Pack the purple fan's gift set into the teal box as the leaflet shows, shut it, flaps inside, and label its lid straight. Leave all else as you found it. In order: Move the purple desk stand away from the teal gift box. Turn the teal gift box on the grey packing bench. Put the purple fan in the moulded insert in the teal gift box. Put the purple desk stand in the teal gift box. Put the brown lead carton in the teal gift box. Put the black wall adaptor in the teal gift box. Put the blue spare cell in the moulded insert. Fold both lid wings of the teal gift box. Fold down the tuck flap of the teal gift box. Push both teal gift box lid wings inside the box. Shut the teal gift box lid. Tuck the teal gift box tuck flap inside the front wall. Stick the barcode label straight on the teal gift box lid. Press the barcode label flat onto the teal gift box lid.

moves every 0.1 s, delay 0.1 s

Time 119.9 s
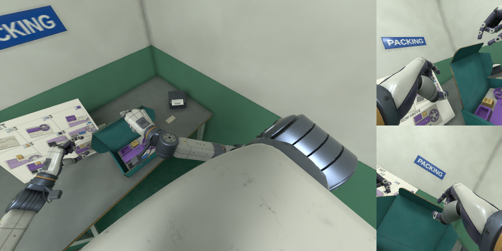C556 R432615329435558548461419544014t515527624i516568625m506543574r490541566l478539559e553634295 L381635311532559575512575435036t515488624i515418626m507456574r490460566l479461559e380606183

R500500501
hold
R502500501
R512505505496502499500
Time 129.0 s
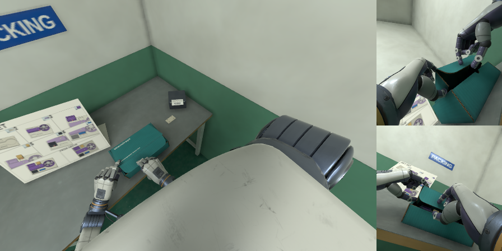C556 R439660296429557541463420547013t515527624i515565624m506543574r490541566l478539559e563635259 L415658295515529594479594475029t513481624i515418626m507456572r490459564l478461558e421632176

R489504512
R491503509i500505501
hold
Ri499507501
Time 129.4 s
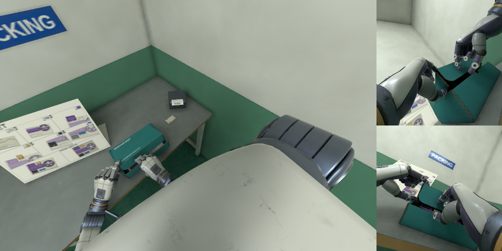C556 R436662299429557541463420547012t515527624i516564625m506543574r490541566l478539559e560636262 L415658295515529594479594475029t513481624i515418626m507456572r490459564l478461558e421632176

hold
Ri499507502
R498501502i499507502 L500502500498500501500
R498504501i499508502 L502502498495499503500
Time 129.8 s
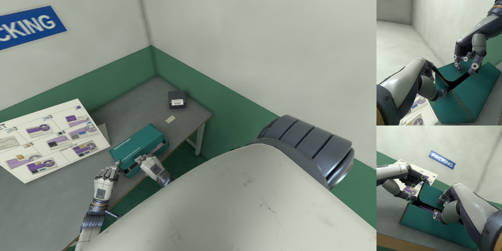C556 R436662299429557541463420547013t515527624i515565625m506544574r490541566l478539559e559636262 L415658295515529594479594475029t513481624i515418626m507456572r490459564l478461558e421632176

R498508501500499499500 L504503496490499506500
R499512501i499507501 L507504494485498509500
R499514501 L507506494482498511500
R499513500500500500500i499505500 L504506493481499511500
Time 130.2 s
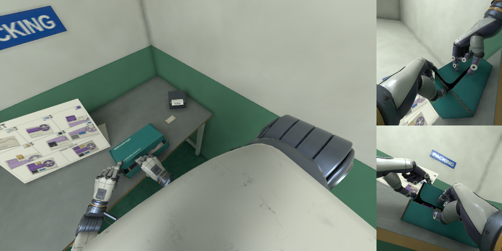C556 R436665299429558540462420547014t515527624i515568626m506544574r490541566l478539559e559636263 L416659293510543590471587462028t512479624i514417625m507456572r490459564l478461558e419629170

R500509499 L502507494481500511500
R502504497 L501507495480500511500
R504500495 L501508496481500511500
R506496493 L502508496480500512500
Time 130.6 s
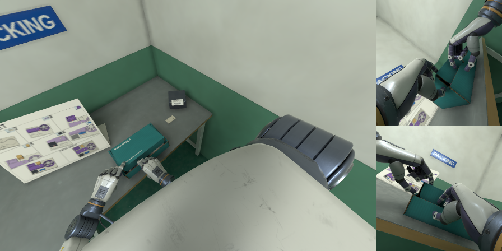C556 R437668298429558540462420547013t515527624i515567625m506544574r490541566l478539559e559637265 L417662290501564577459570442031t514481624i514416625m507456572r490459564l478461558e409621164

R508494492e508497491 L502505498482500512500t501505500m500500502r500500502l500500501
R509494492e509496490 L501504499483500511500i502503500
R509495490i500498500 L501506498485500509500i502503500
R510495489i501495499 L500508497487500508500
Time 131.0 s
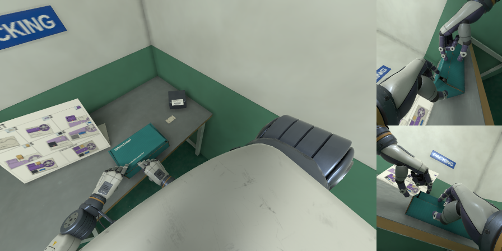C556 R440666295429558540462420547016t515527624i514572626m506544574r490541566l478539559e562636262 L418664289490579560449548428036t515487624i515417625m507456574r490459566l478461559e389609169

R509495490 L500511497491500505500i501503500
R507496493 L500510498i501504500
R504497495 L500509498498500501500i501505500
R502498497 L501506499
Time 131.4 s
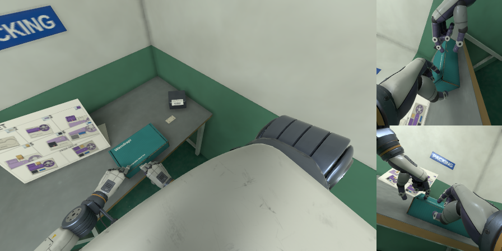C556 R443664291429558540462420547014t515526624i515568625m506543574r490541566l478539559e566634259 L417668288485584552447537424037t515488624i515416625m507456574r490459566l478461559e379602177

R501499498 L501504499i501506500
L500503500
L500502500
Li501505500
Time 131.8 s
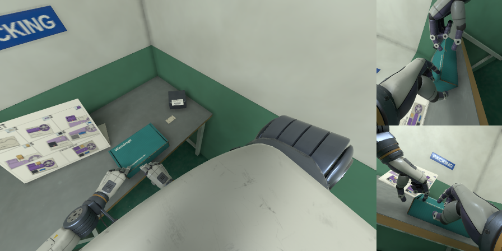C556 R443664290429558540462420547014t515526624i515568625m506543574r490541566l478539559e567634259 L417669288485584552447537424037t515488624i515417625m507456574r490459566l478461559e380603177

hold
R501499503499501500500 L500500500t500495500i501509500
R506495515497503498500 L500490501499499499500t500488500i500513500
R511489529494506496500 L500479503499498498500
R517486543492509495500 L500477508498494494500t500490500i500512500
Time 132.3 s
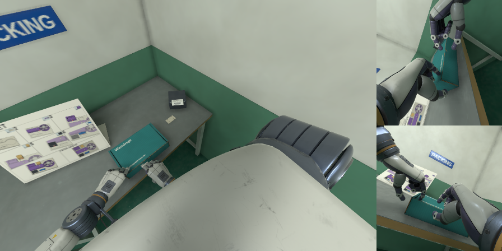C556 R445663294431560541462422550014t515526624i515568625m506543574r490541566l478539559e567633258 L418667288485585551448537423025t515481624i515426625m507456574r490459566l478461559e380602177

R521485551491510495500 L500484511497489490500t500491500i501510500
R523487555493511495500e500498485 L500491514497486487500t500491500i500505500e500505510
R523489555496512495500e498501498 L500494514497486486500t500497500i500504500
R523493555499512496500 L499497514497486486500t500499500i500501500
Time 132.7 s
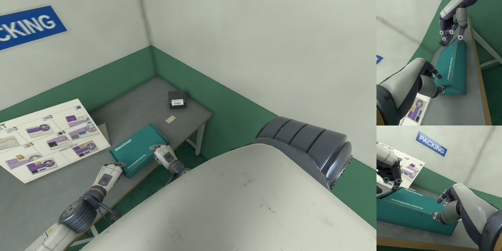C556 R452658311439568542464430562014t515526624i515568625m506543574r490541566l478539559e569632251 L418661291489588546462539416010t515471624i516436625m507456574r490459566l478461559e377600180

R523495556500512496500 L499498514497485487500t500494498i501509498m500500499r500500499
R523498556502512497500 L499497514497485487500t500498500i500501500m499500500r500501500
R523500555504511497500 L500497513497486487500t500494498i501506498m500500499r500500499l501500499
R523503555507511498500e494504517 L499497512497486486500t500503501i500497501m500500501r500500501l501500500
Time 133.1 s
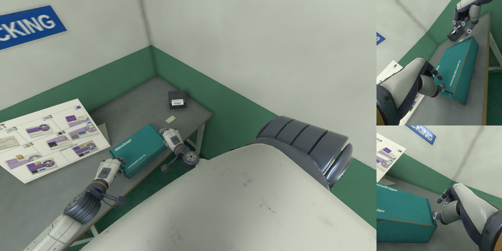C556 R463656335451571551472432567014t515526624i515568625m506543574r490541566l478539559e568633256 L418660297498592540490540409003t515467624i516441625m506456574r490460566l478461559e379604184

R523504555508511498500e492504517 L499498512497485486500t499501501i499497501
R523506555510511498500e489505517 L499497513497485487500
R524507555510511498500e489505520 L499498513496485487500
R524508555511511498500e490504526 L499498513496486487500
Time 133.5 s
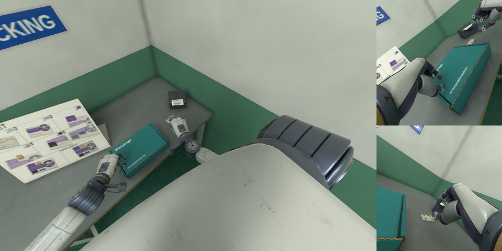C556 R473658357462565565479425563014t515526624i515568625m506543574r490541566l478539559e565634263 L418659302507593536515535408005t515468625i515439626m506456575r490460566l479461559e382609187

R523507556511511498500e490502531 L499498513497485486500
R522507554510511499500e490501534 L499497513497485487500
R521507552510511499500e489500534 L499498512497485486500
R518506542508509499500 L499498513497486487500
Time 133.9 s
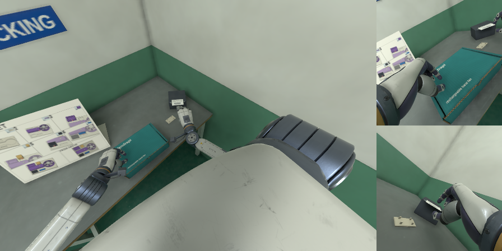C556 R483660379473556579486417554014t515526624i515568625m506543574r490541566l478539559e562635275 L418658307517592534539525412005t515467625i515439626m506456575r490460567l479461559e385613191

R513504531506506499500 L499498513497486487500
R508502517503503499500 L500498512496486487500
L499497511497487488500
L500498510498489490500
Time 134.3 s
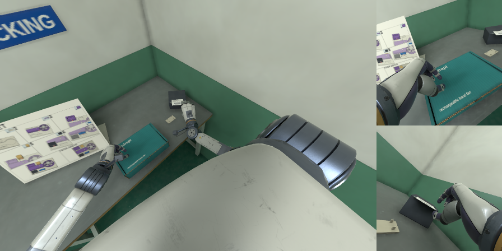C556 R488661390480550584489413549014t515526624i515568625m506543574r490541566l478539559e559635284 L418657311528590534559512420005t515467625i515439626m506456575r490460567l479461559e389618196

L499499508498492493500
L500500504499495496500
Le498498503
hold
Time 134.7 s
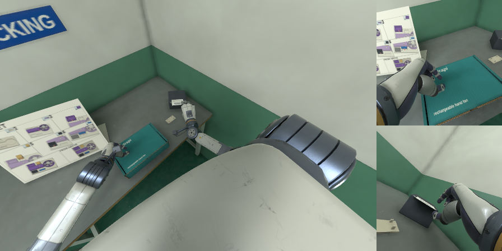C556 R488661390480550584489414549014t515526624i515568625m506543574r490541566l478539559e559635284 L418657314532588535567505426005t515467625i515439626m506456575r490460567l479461559e391620200

hold
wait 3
Lt505499500i500497500
Lt528487496i499475501m499499514r500501504l500500501
Lt546470484i501448493m497470546r498491534l500501513
